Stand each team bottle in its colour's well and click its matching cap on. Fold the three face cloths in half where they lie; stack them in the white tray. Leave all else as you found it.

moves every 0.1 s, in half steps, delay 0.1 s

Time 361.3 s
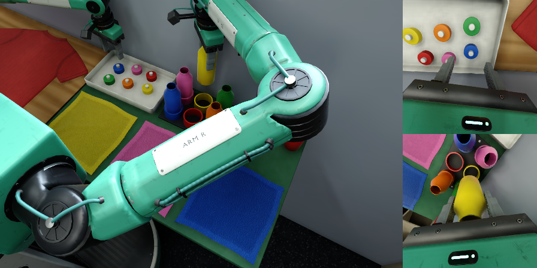C559 R509654407501600499470501595055e538588319 L425687449500600500417500556060e332627451

R501562497e506528511
R499554498e506530511
R499548498e504526511
R499542498e501518510
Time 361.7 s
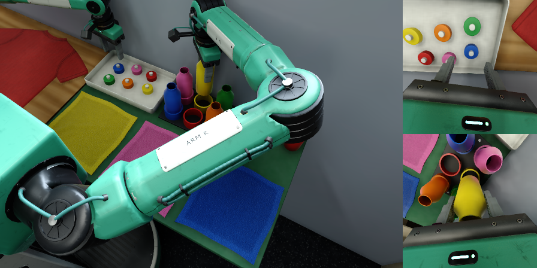C559 R509668407500600499470501595055e539594321 L426687448500600500417500556060e332627451

R499532498
R499526498
R499520498
R499512498
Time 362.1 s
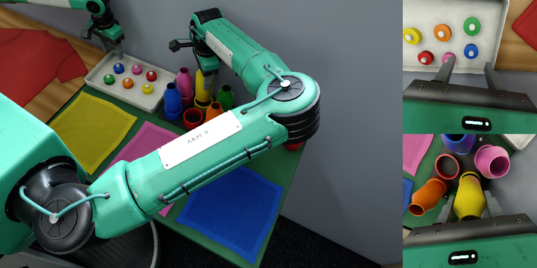C559 R509676407501600499470501595055e539597322 L426687448500600500417500556060e332627451

R499504498
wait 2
R499498498
hold
R501500497
hold
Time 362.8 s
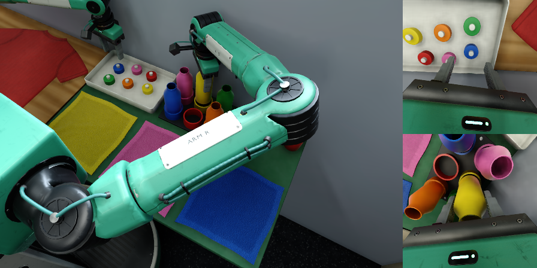C559 R509677407501600500470501595055e539597322 L426687448500600500417500556060e332627451

hold
hold
R499500498
R501506497
R501510497
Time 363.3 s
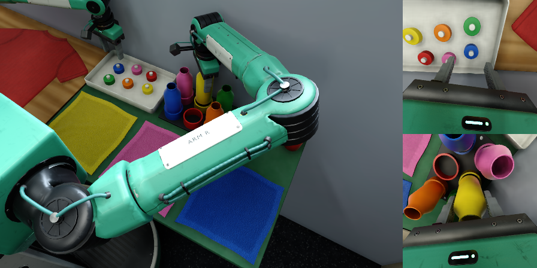C559 R509678407501600500470501595055e540598322 L426687448500600500417500556060e332627451

R499510498
R499508498
R499508498
R499508498
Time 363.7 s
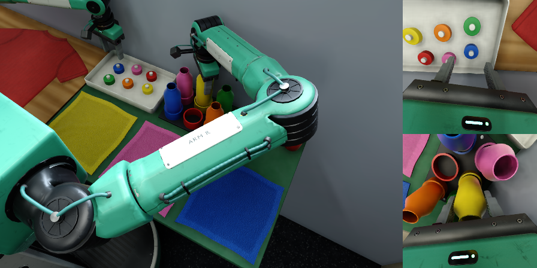C559 R509681407501600499470501595055e540599323 L426687448500600500417500556060e332627451

R499508498
R499508498
R499510498
R499510498
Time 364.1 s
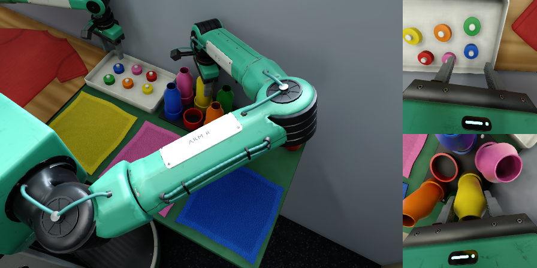C559 R510683407501600500470501595055e540600323 L426687448500600500417500556060e332627451

R497510499
R497508499
R499508498
R499508498
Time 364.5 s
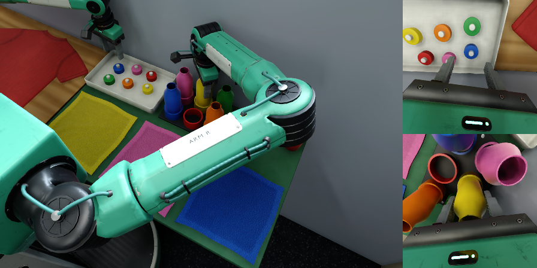C559 R509685407501600499470501595055e540602324 L426687448500600500417500556060e332627451

R499508498
R499508498
R499510498
R499510498
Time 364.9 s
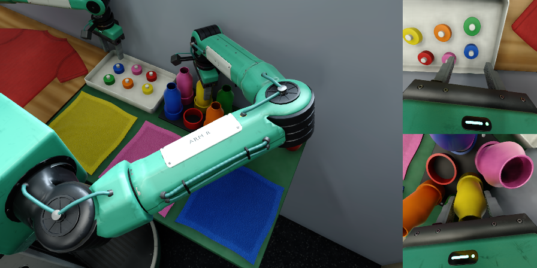C559 R510688407501600499470501595055e540603324 L426687448500600500417500556060e332627451

R499510498
R499498498
hold
hold
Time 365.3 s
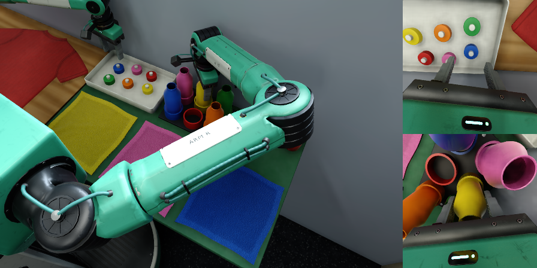C559 R510688407501600500470501595055e540603324 L426687449500600500417500556060e333627451

hold
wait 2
R499498498501500502522
hold
hold
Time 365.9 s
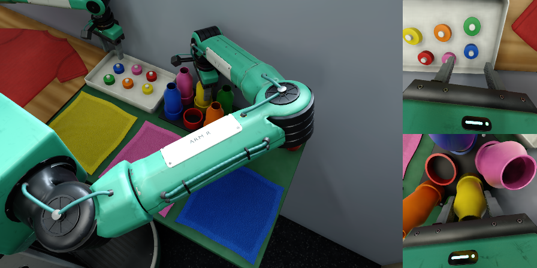C559 R510688407500600500470500595067e540603324 L426687448500600500417500556060e332627451

hold
hold
hold
R499492498
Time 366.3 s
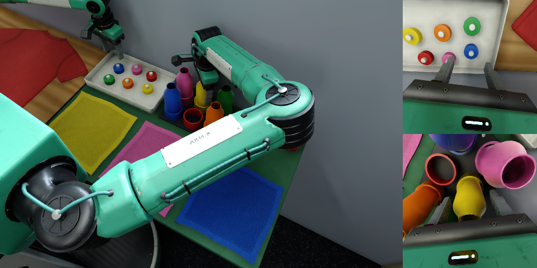C559 R510688407500600500470500595077e540603324 L426687448500600500417500556060e332627451

R499484496
R497474497
R499466496
R499458496
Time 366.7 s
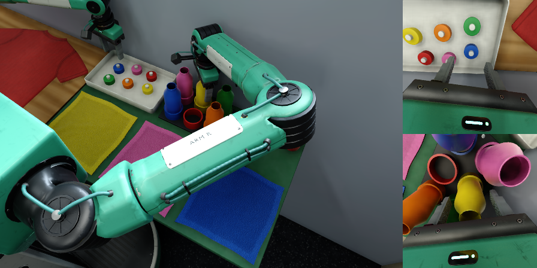C559 R509683407500600500470500595077e540601323 L426687448500600500417500556060e332627451

R499450496
R499440496
R502434495
R516436484e498468482
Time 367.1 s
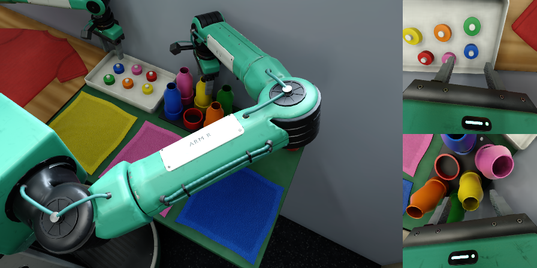C559 R509671406500600500470500595077e540596320 L426687448500600500417500556060e332627451

R533442474499498498500e505474466
R551464464500490500500e516496454
R565488455500482500500e521510449
R572498452500476500500e521514444
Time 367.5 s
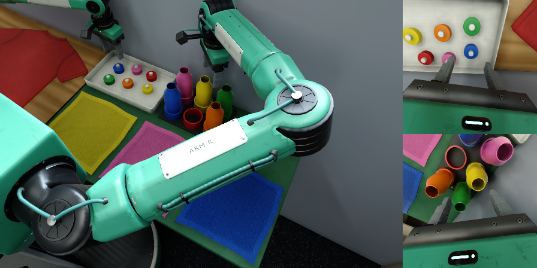C559 R518663400500600500465500594077e543593309 L425687448500600500417500556060e332627451

R570498453502476499500
R570498453502476499500
R569500453499476498500
R569500453499476498500
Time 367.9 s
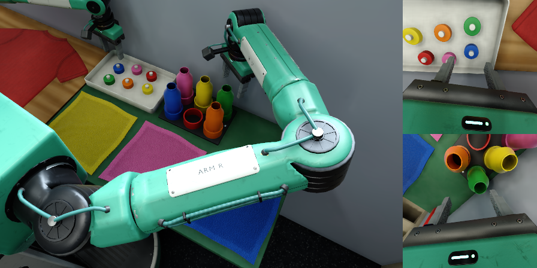C559 R536663388500600500446500584077e547597296 L426687448500600500417500556060e332627451

R569498453500476500500e507510453
R570498453500476500500
R569496453501478497500
R570498457501482497500
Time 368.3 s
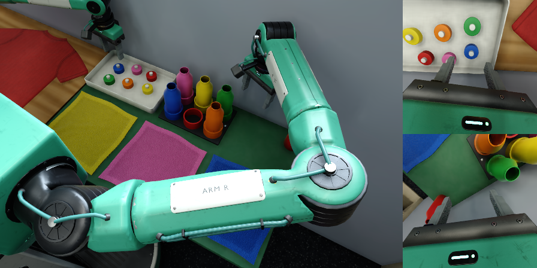C559 R550663379500600500433500575077e549600284 L426687448500600500417500556060e332627451

R576498462500488500500
R576500470e502508487
R577498478e501500502
R573496484
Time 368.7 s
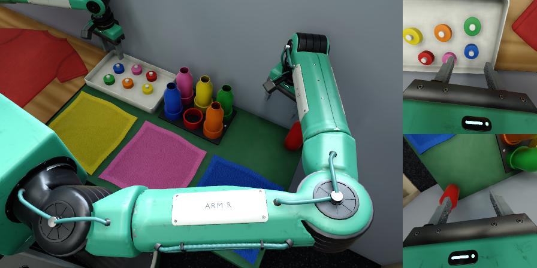C559 R569663371499600500428499569077e549602279 L426687448500600500417500556060e332627451

R565498486
R555504488
R545508489
R533516491
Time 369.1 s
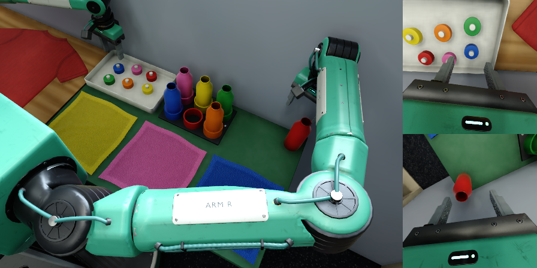C559 R581664368499600500428499570077e550604280 L426687448500600500417500556060e332627451

R520522495
R508520497
R500514500
R497506499
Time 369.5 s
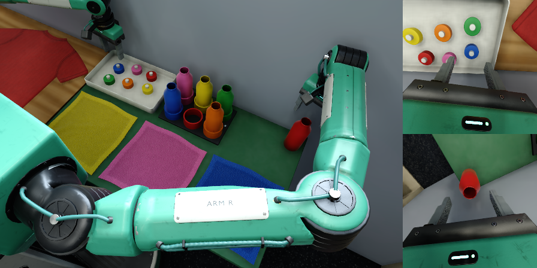C559 R586668368500600500428500570077e550606281 L426687448500600500417500556060e332627451

hold
hold
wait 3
R496496499
R494496500
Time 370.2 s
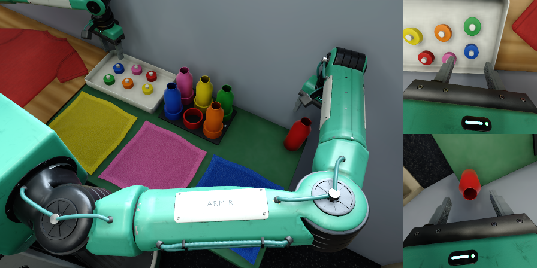C559 R585669368500600500428500570077e550606281 L426687448500600500417500556060e332627451

hold
hold
hold
R499510498
R499526498
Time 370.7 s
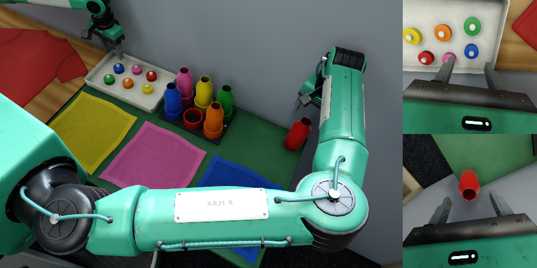C559 R585669368500600500428500570077e550606281 L426687448500600500417500556060e332627451

R499544496499500498500
R499556496
R499560498e502516512
R497560499e502518512
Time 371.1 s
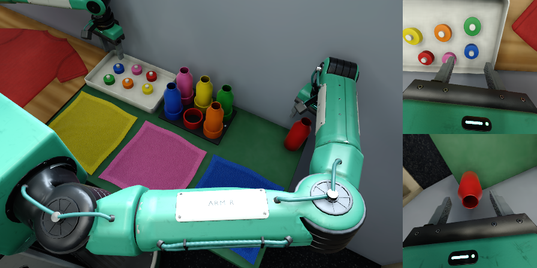C559 R585682367500600500428501569077e551610282 L426687448500600500417500556060e332627451

R497546499e501518510
R497534499e499510511
R497516499e500508506
Re500502506
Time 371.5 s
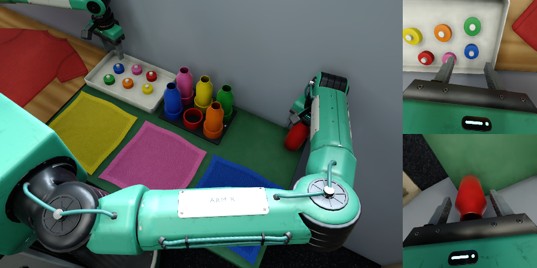C559 R585690367501600500428501569077e551613283 L426687448500600500417500556060e332627451

hold
R498496501500500500496
hold
R497498499500500500496
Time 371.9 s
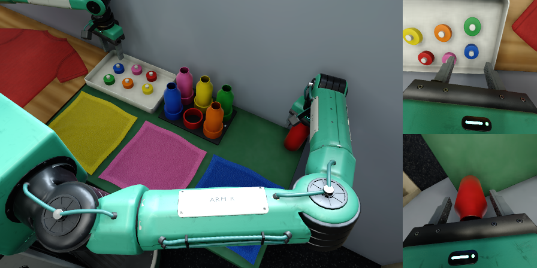C559 R586690367500600500428500569073e551612283 L426687448500600500417500556060e332627451

hold
R497498499500500500496
hold
R497496499502500499496
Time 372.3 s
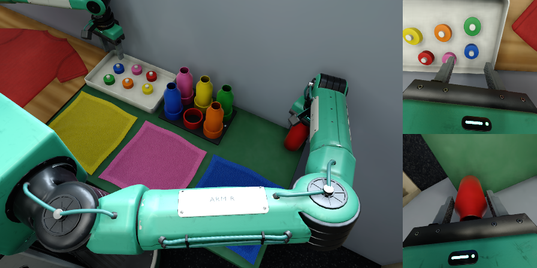C559 R586690367500600500428500569065e551612283 L426687448500600500417500556060e332627451

hold
R497496499500500500496
hold
R497498499500500500496
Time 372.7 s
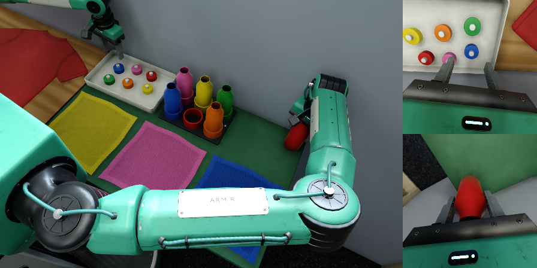C559 R585690367500600500428500569057e551612283 L426687448500600500417500556060e332627451

hold
R497498499499500498496
hold
R497498499500500500500
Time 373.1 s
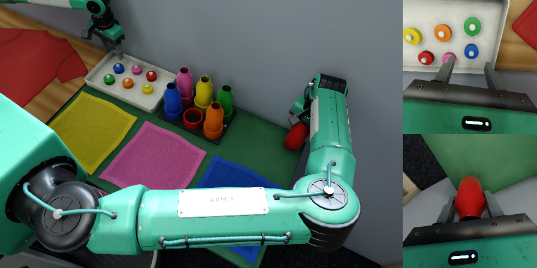C559 R585690367501600500428501569055e551612283 L426687448500600500417500556060e332627451

hold
hold
R497492499
R497484499
R497474499
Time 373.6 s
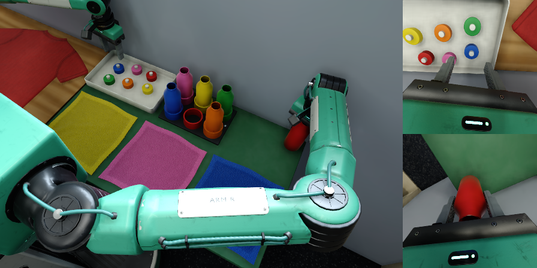C559 R585689367501600500428500569055e551612282 L426687448500600500417500556060e332627451

R497466497
R492458496
R487452498
R478448497
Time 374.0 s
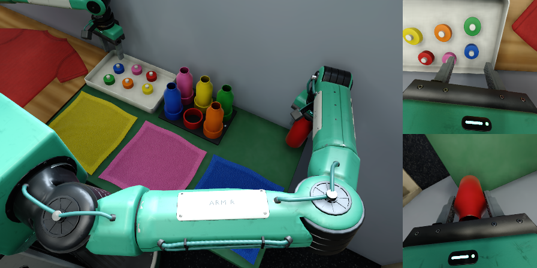C559 R584681367501600500428500570055e551609280 L426687448500600500417500556060e332627451

R471442495
R460438495
R454434495
R452428495500506500500e494472489
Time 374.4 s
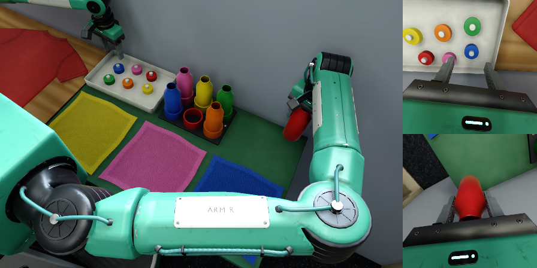C559 R575665366501600500429500570055e550606276 L426687448500600500417500556060e332627451

R447424495498512501500e494468494
R442426497499514503500e494474496
R437432502501516502500e494474500
R429444509500518500500
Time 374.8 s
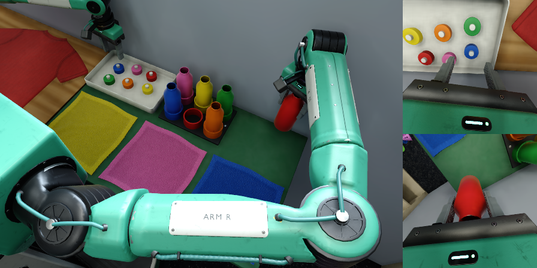C559 R564652366500600500436500577055e548599273 L426687448500600500417500556060e333627451

R419456515498518501500
R415472523499518503500
R415486529501518502500
R414494532500518500500
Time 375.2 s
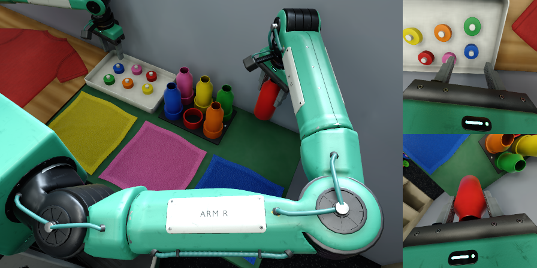C559 R546645371500600500448500585055e548595278 L426687448500600500417500556060e333627451

R411498530500520500500e494476544
R412498532501520502500e491472548
R414498532501518502500
R414498532501518502500
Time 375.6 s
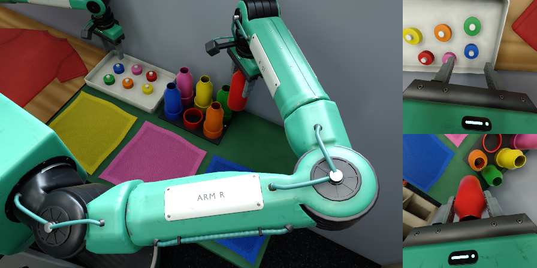C559 R527645379500600500461500592055e546590287 L426687448500600500417500556060e333627451

R414498532501516502500
R414498532500512500500e483476561
R415502531500508500500e481476561
R426518525e485490556
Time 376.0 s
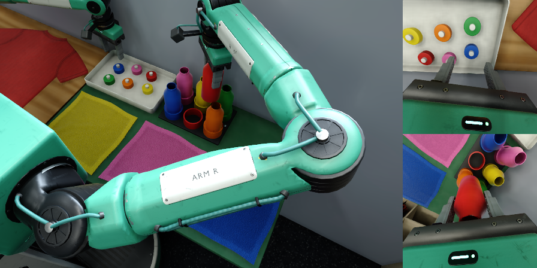C559 R508646386500600500470500595055e542585300 L426687448500600500417500556060e333627451

R439540521
R466560512
R488572502
R499570496
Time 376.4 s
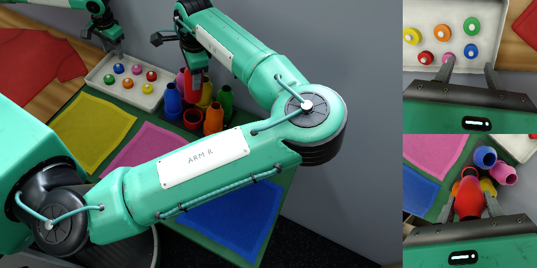C559 R500661390500600500470500595055e542588308 L426687449500600500417500556060e333627451

R501562497e505524513
R501552497e501516515
R499546498
R497538499
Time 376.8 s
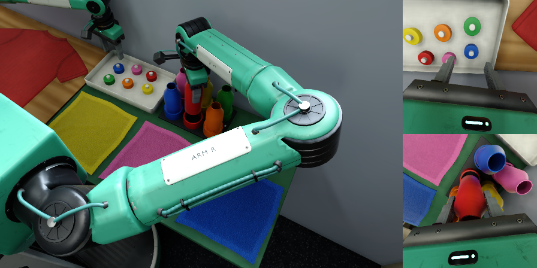C559 R500671390500600500470500595055e543593310 L426687448500600500417500556060e332627451

R497530499
R499522496500502500500
R499514496
R499506498
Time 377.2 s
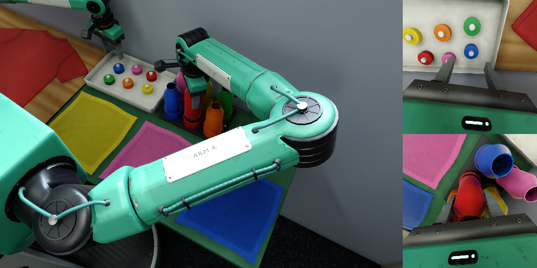C559 R500677390500600500471500596055e543596311 L426687448500600500417500556060e332627451

hold
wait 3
R501498497
hold
hold
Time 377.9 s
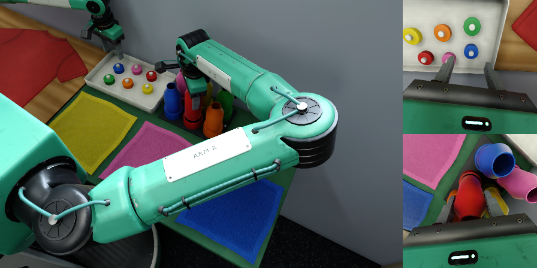C559 R500677390500600500471500596055e543596311 L426687448500600500417500556060e332627451

hold
R499500498
R500506500
R500510500
R499510498
R499508498
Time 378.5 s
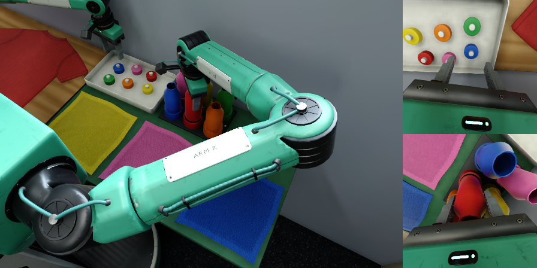C559 R501679390500600500471500596055e544597312 L426687448500600500417500556060e332627451

R499508498
R499510498
R499510498
R497508499
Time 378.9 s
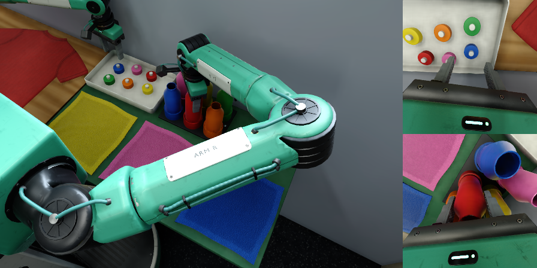C559 R501682390500600500471500596055e544598312 L426687448500600500417500556060e332627451

R497508499
R499508498
R499510498
R499510498
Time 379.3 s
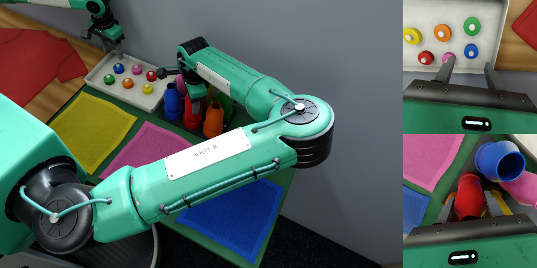C559 R501684390500600500471500596055e544600313 L426687448500600500417500556060e332627451

R499510498
R499508498
R499508498
R499510498
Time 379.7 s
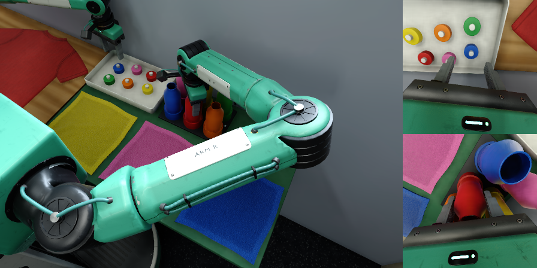C559 R500687390500600500471500596055e544601313 L426687448500600500417500556060e332627451

R499510498
R499508498
R499510498
R499498498
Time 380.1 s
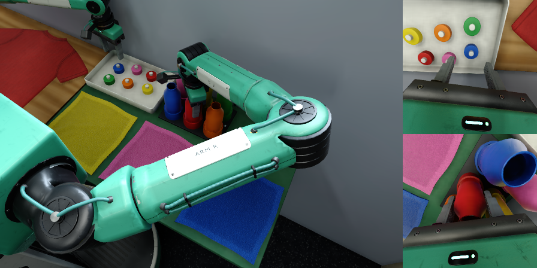C559 R500688390501600500471500596055e544602314 L425687448500600500417500556060e332627451

hold
hold
hold
hold
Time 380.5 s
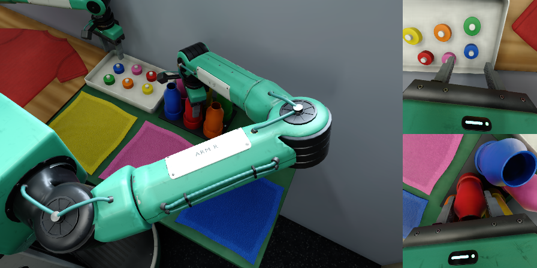C559 R501688390500600500471500596055e544602313 L426687448500600500417500556060e333627451

hold
R499498498500500500522
hold
hold
hold
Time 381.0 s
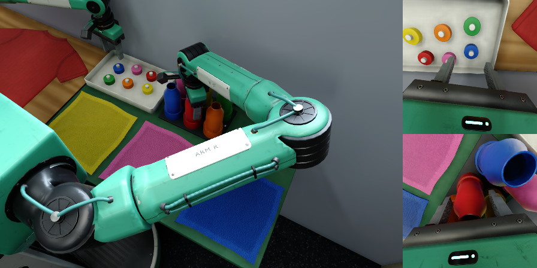C559 R501688390500600500471500596077e544602313 L426687448500600500417500556060e332627451

hold
hold
R499492498 L499502498502500499500
R499484498 L499506498504498499500
R499474498 L500512500505496496500
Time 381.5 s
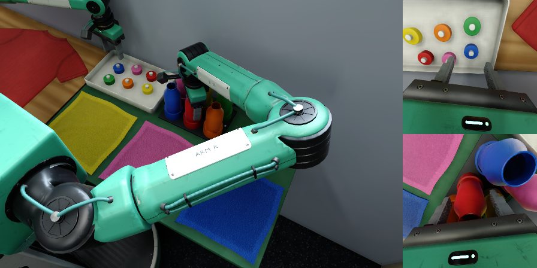C559 R501687390500600500471500596077e544601313 L426688448500600501417500555060e332627451

R499464498 L500516500507496496500
R497454499 L498520501509494495500
R497446499 L499524503513494494500
R499438498 L501526502512494492500
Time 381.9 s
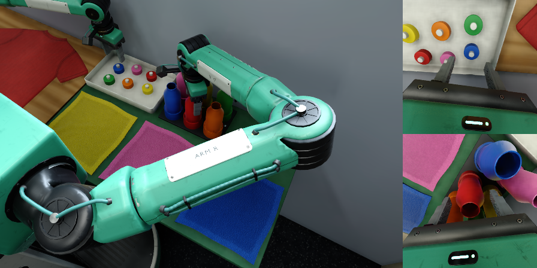C559 R500679390500600500471500596077e544597311 L426692449504600507415500552060e331630450

R502430495e494466487 L501526502510494492500
R511428482 L500526500513494494500
R522436465500498500500 L500526500513494494500
R537460447500492500500 L500526500507496496500
